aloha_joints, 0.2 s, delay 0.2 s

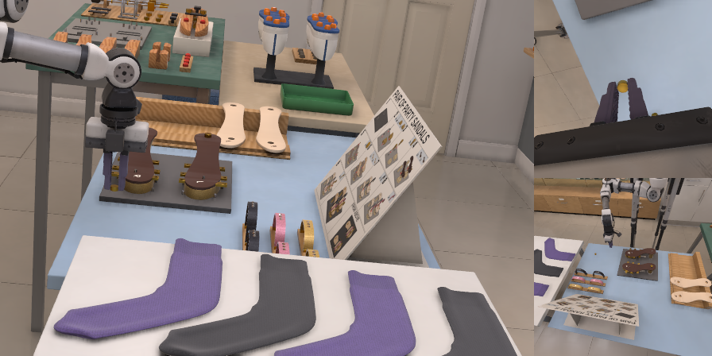R joints 104 93 -101 120 -94 79 -73, 537 -293 79, 1 -1 -100, 100 0 1, 15. Torso joints 600. Base. Camera 703 -1860 687, 7 94 -34, 99 -3 12
[1.817, 1.618, -1.760, 2.102, -1.635, 1.379, -1.279, 0.14, 0.600, 0.000, 0.000, 0.000]

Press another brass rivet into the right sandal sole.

[1.685, 1.631, -1.738, 2.272, -1.637, 1.400, -0.979, 0.06, 0.598, 0.000, 0.000, 0.000]
